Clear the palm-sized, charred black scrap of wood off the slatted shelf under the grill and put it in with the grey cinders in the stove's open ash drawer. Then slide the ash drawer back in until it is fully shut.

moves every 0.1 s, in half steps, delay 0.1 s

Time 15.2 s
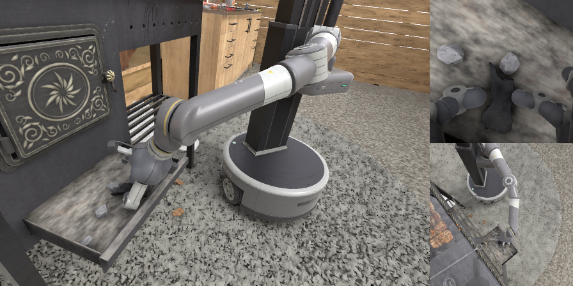C533 R454616359449585513493481598033t500467658i530593677m500524661r470593677e569535405

Rt500493501i500509496m500510500r500509496
Rt500496500i500517491r500517491
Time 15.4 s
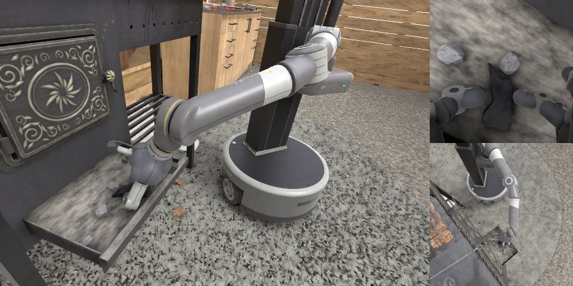C533 R454616359449585513493481598040t500465658i530595676m500528661r470595676e569535405

Rt500499499i500518489m500505499r500518489
R500496500t500501499i500516490r500516490
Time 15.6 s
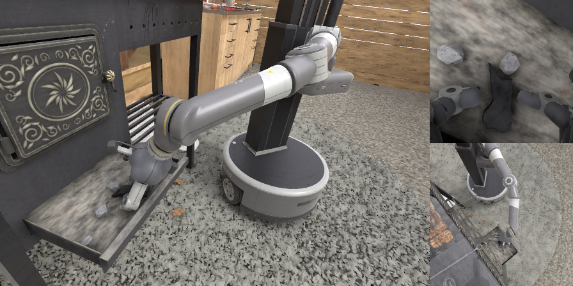C533 R454616359449585513493481598047t500463658i530608670m500533661r470608670e569535405

R499476494500504504500i500515489r500515489
R502454489498510511500t500501500i500511491r500511491
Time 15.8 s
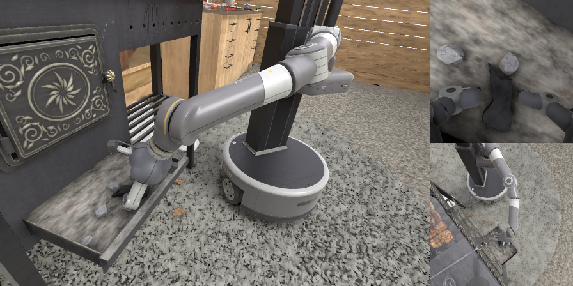C533 R454614358448584513494481598046t500464658i530618663m500533660r470618663e569535405

R525444483496514518500
R550444477492518524500i500505496r500505496
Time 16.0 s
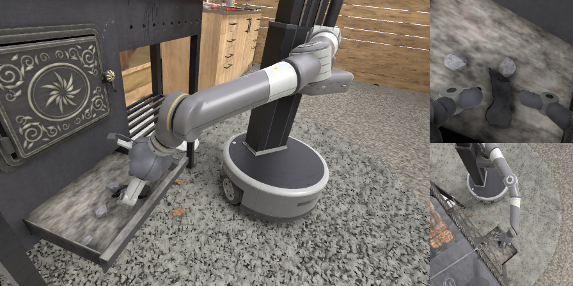C533 R456608357444581514500483599046t500464658i530620661m500533660r470620661e575533402

R571450473492522528500
R580462477494524529500
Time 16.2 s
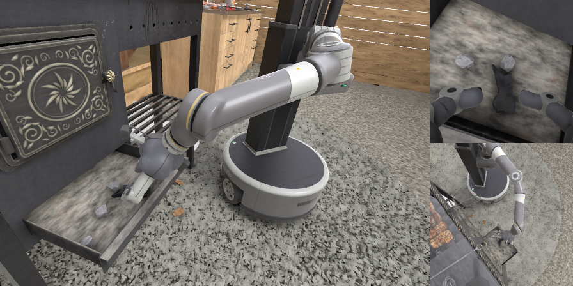C533 R463602354437576516510487599046t500464658i530623658m500533660r470623658e587532397

R590482480494522529500
R592502489494522529500
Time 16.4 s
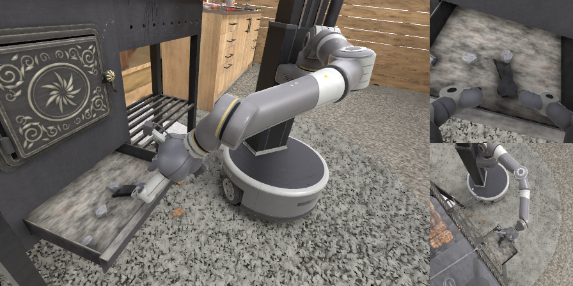C533 R473600352430569520519492598045t500464658i530625657m500533660r470625657e600535395

R587530500494520525500
R576552510497516520500
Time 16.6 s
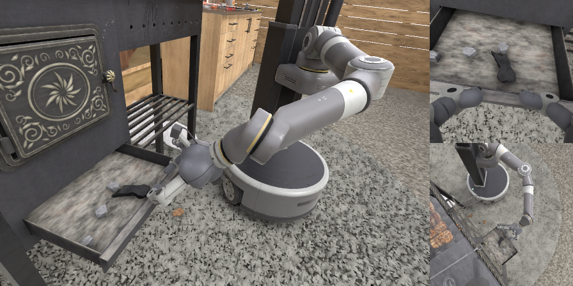C533 R482602351426563523527497596045t500464658i530625657m500533660r470625657e611541394

R560552514499512513500
R543540510499508509500
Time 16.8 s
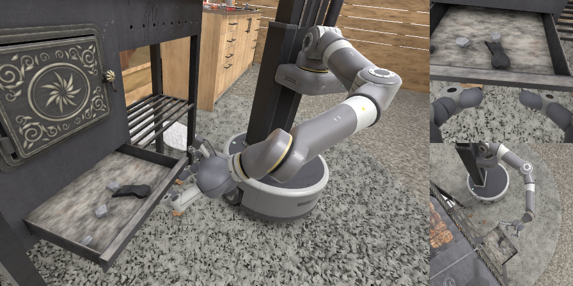C533 R489608353423559526532499595045t500464658i530625657m500533660r470625657e618547395

R522522506
hold
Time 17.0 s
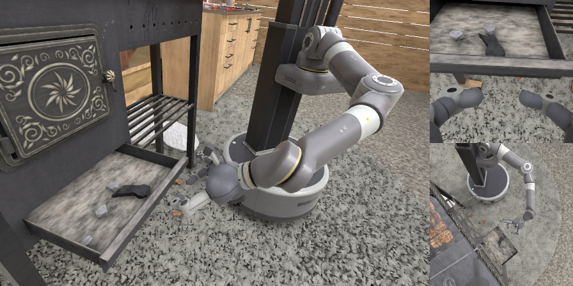C533 R492611353422557527533500594045t500464658i530625657m500533660r470625657e620550396

hold
hold
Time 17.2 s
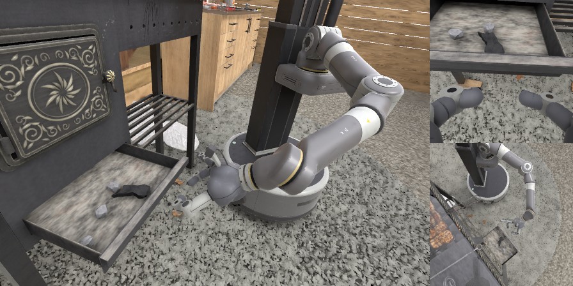C533 R492611354423557527533500594045t500464658i530625657m500533660r470625657e620550396

R482500510
R462500519
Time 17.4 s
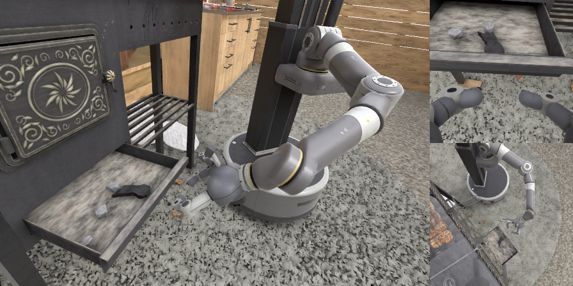C533 R491611354423557527533500594045t500464658i530625657m500533660r470625657e619550396

R451500522
R452500517
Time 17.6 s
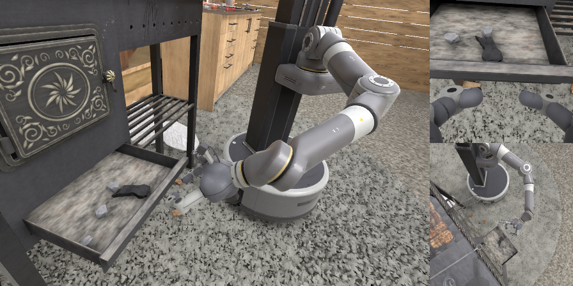C533 R485611357423557528534500594045t500464658i530625657m500533660r470625657e616550396

R443500519
R430500525
